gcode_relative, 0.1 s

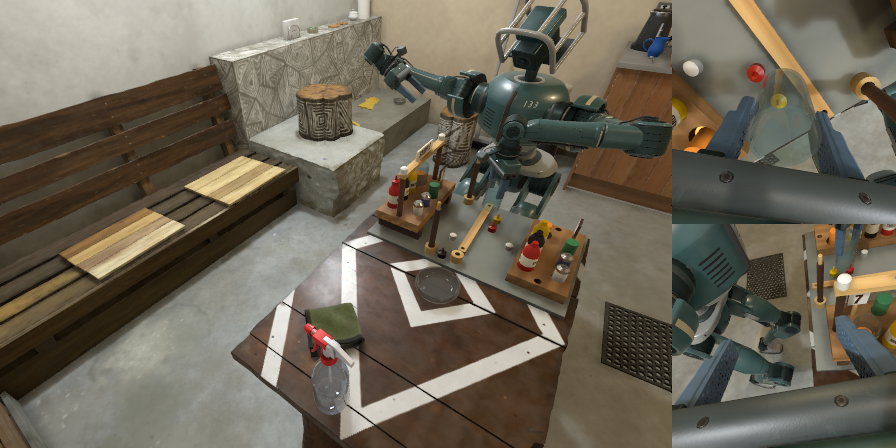R 326 -257 340, -25 79 -56, 95 30 0, 92. L 396 128 146, 0 0 -100, -63 -78 0, 55. Base. Camera 1406 485 784, -52 -58 -63, -73 68 -3

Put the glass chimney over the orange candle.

T2 G91 G1 X-4.1 Y19.3 Z9.9 A-0.1 B-0.1 C2.2 S48.7
